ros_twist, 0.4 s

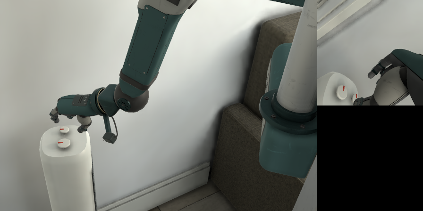R 159 642 832, 24 33 -91, -9 94 32, 31, tips 15 15 124, 15 79 126, 7 43 73. Camera -508 258 1531, 75 17 -64, 26 -97 4

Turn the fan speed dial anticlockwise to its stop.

twist: {linear: {x: 0.004, y: -0.091, z: 0.092}, angular: {x: 0.57, y: 0.27, z: -0.23}}
gripper: {position: 0.044}
thumb: {thumb_x: -0.001, thumb_y: -0.019, thumb_z: 0.000}
index: {index_x: 0.000, index_y: 0.018, index_z: 0.000}
middle: {middle_x: -0.003, middle_y: 0.000, middle_z: 0.001}
